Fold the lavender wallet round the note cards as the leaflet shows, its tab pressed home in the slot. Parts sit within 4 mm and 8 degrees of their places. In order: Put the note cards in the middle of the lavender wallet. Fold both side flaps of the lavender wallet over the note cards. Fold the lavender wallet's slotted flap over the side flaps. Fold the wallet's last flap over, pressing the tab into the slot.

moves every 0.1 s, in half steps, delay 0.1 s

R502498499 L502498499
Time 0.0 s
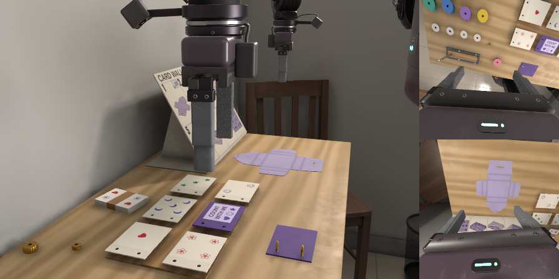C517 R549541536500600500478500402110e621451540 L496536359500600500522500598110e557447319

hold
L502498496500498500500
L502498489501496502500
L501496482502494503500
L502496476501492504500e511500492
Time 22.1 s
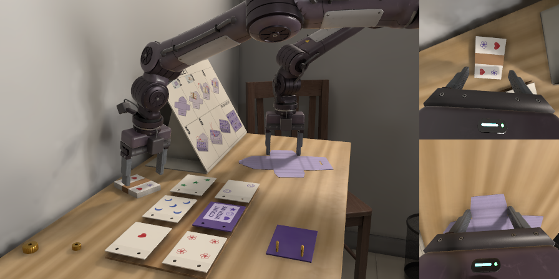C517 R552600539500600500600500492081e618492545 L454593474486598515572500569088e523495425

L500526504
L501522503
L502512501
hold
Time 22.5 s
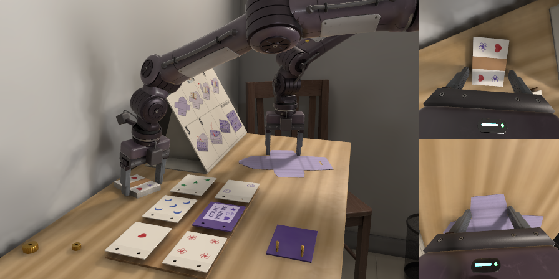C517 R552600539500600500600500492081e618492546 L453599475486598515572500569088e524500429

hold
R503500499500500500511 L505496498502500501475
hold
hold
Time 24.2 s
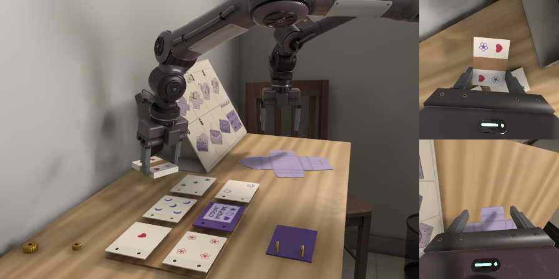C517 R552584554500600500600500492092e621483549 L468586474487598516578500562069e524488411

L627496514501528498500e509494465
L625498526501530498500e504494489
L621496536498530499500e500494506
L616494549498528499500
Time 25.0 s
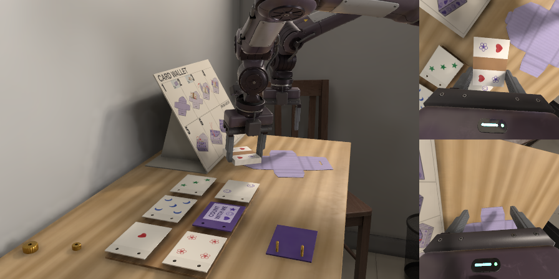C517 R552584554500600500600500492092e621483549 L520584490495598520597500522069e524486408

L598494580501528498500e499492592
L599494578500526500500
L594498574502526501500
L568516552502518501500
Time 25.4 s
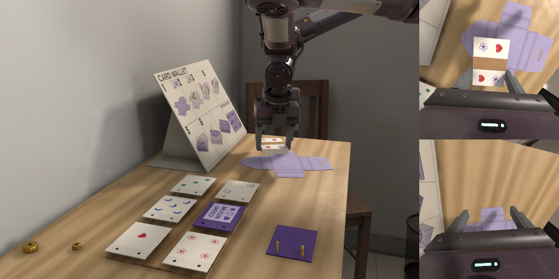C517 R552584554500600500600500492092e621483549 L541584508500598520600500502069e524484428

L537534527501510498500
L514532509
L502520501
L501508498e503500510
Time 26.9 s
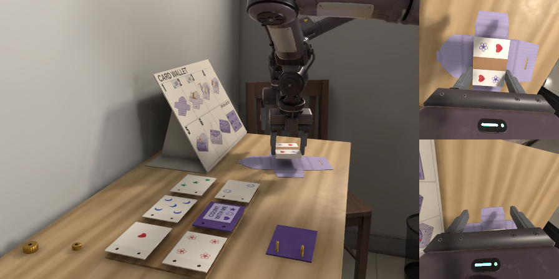C517 R552584554500600500600500492092e621483548 L551591515502598521600499492069e526488439

R503500499500500500460 L502536501
R503500499500500500460 L502522501
R504498500500500500460 L503508499
R504498500500500500460
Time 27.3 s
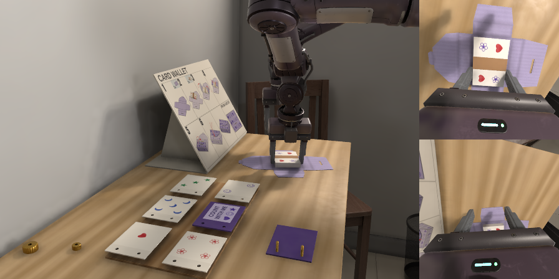C517 R552584554500600500600500492060e621483548 L550598516502598521600499492069e526492441

R504498500499500502460 L503498499
R503498499499500502461
hold
R503498499
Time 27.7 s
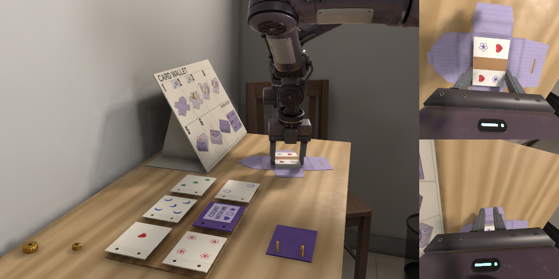C517 R552584554500600500600500492010e621483549 L551598516502598521600499492069e526493441

hold
hold
L503498499500502500513
hold
hold
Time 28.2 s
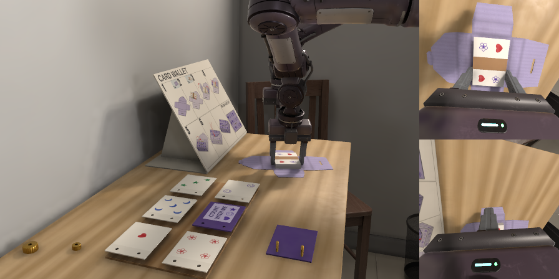C517 R552584554500600500600500492000e621483549 L551598516502598521600499491069e526492441

hold
hold
hold
R503504499 L501494498499498502500
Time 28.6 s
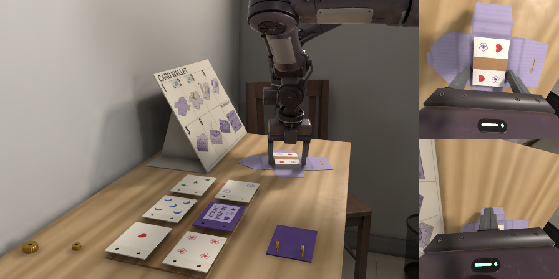C517 R552584554500600500600500492000e621483549 L551598516503598521600499491082e526492441

R503524497 L498474489495498502500
R501548496 L493456474489500502500
R501558498 L482464442482500502500e494468476
R503556499 L468482409480500501500e493474463
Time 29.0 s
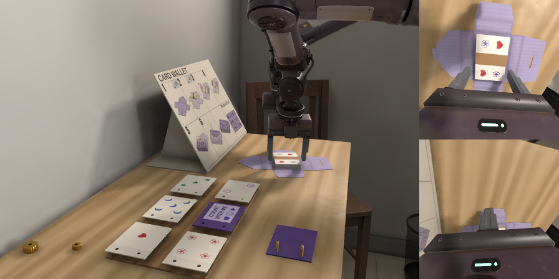C517 R551591553500600499600500492000e619489547 L549592511501599515600500492082e526487438

R501544496e490546488 L463492396480500501500
R503532499e491540490 L465492401482500502500
R504518500500500500500 L481496437487500501500
hold
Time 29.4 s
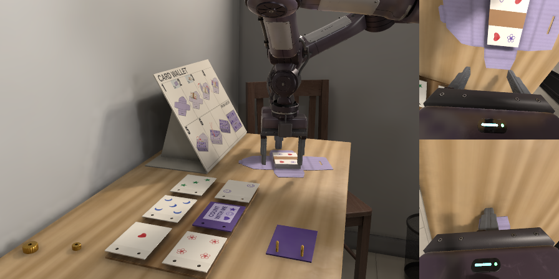C517 R551600553500600499600500492000e618495546 L542591492500600503600500492082e524484428

L501500503
hold
hold
hold
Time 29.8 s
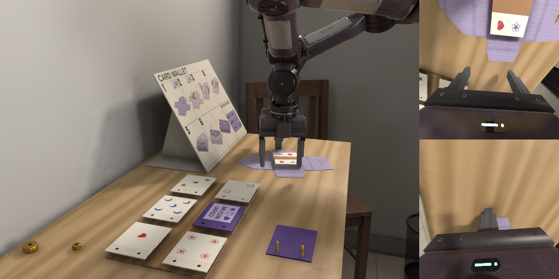C517 R551600553500600499600500492000e618496546 L541591490500600500600500492082e524484428

R504506500 L500516500500500500464
L502532501
R503506497 L502536501
R504506495 L501530503
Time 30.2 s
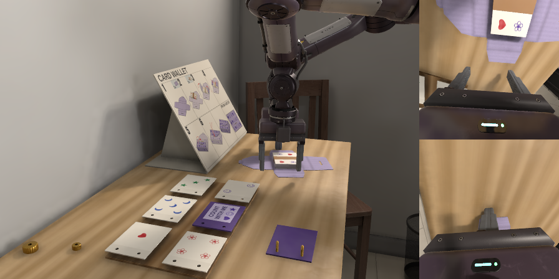C517 R551600553500600500600500492000e618496546 L541594490500600500600500492082e524486429

L503526503
R505506493 L503520503
R504506489 L502510505
R504506484 L503506510
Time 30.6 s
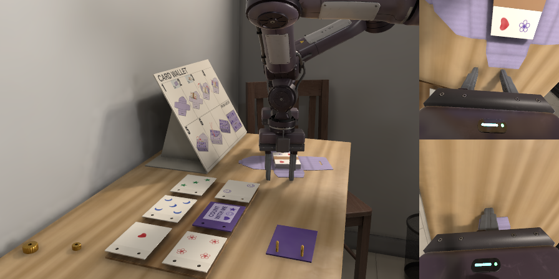C517 R551600553500600500600500492000e618495546 L541600490500600500600500492048e524489431

R503506482 L501506513502498501500
R501506481 L502506516
R502504484 L502504516
R501500487 L502502511502500501500
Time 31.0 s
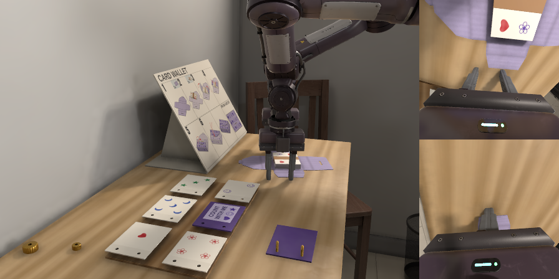C517 R551600551500600501600500492000e618496546 L541600491500600499600500492046e524490432

R502498488 L502498511
R502494488 L502494511
R502488488 L502490511
R503484486 L504484512
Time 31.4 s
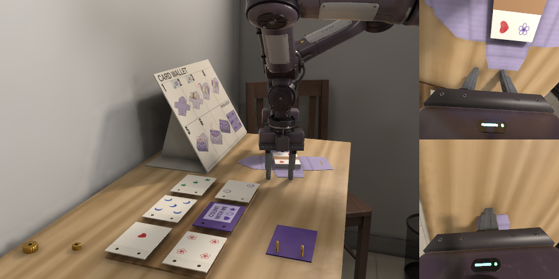C517 R551600551500600501600500492000e618495546 L541600491500600499600500492046e524490432

R504484484 L504480512
R502486484 L503482514504500500500
R503488493 L503488510502514501500e503488510
R503490497 L500490511500530500500e503484514
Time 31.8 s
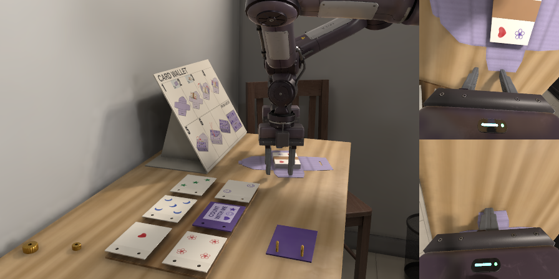C517 R551597549500600500600500492000e618493547 L541597493500600500600500491046e524488432

R504492506500500506500 L501492503500538500500e503488510
R506496513500500511500 L500496496500538500500e500494500
R507502515501500513500 L502502490500538500500e498512493
R504504517501500513500 L502506490500536500500e497516492
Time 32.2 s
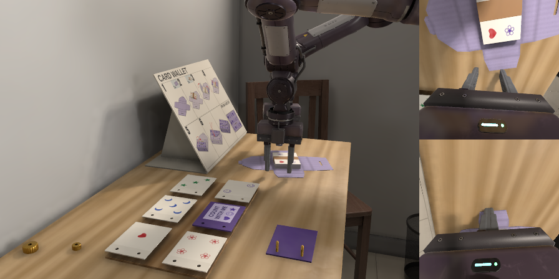C517 R551596550496600500600504492000e621492550 L540596494500600500594500466046e525486433

L501504492499522502500
hold
R503502499499500502500 L503502499
hold
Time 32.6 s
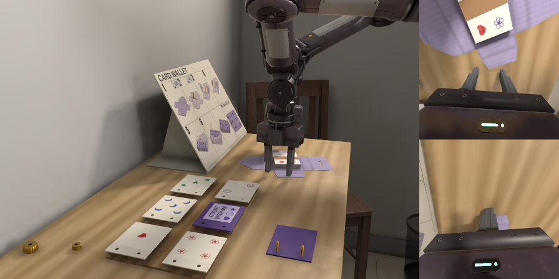C517 R551597552490600500599510492000e625491553 L540597492500600500587500450046e524487432

hold
R504496500500500496500 L504494495500484500500
R503494497501500492500 L504492491500468500500
R501494496501498492500 L502494488500462500500
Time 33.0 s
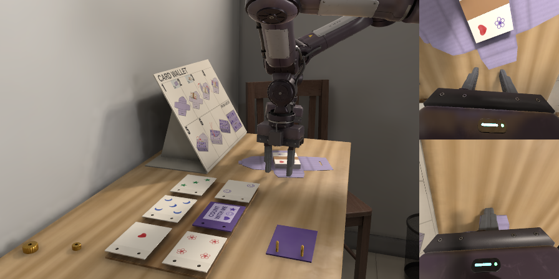C517 R551597553491600500599509492000e624492553 L541596492500600500589500455046e524487431

R501494496499498491500 L502494488500462500500
R501494496499500491500 L502494488500462500500
R503496497499500491500 L504496491500464500500
R503508497 L504508495500478500500
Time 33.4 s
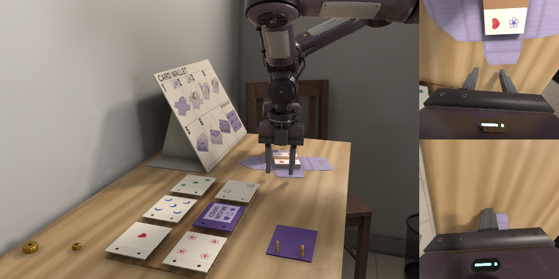C517 R551595552498600500600502493000e620492549 L540595490500600500598500482046e524489428

R503522499 L503522499
R503526499 L502526501
R503522497 L503522503
R503512493 L504512506e501502515
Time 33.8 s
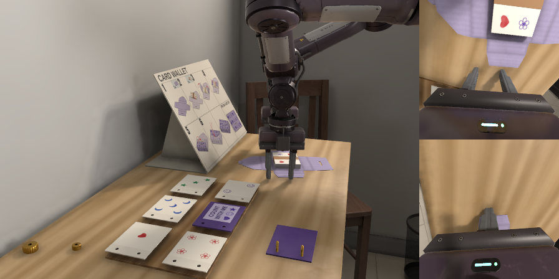C517 R551599552500600499600500493000e618495546 L540599489500600500600500492046e524492428

R504506491 L505506510
R504506484 L503506514
R502506484 L504506519502500501500
R502504484 L502504516
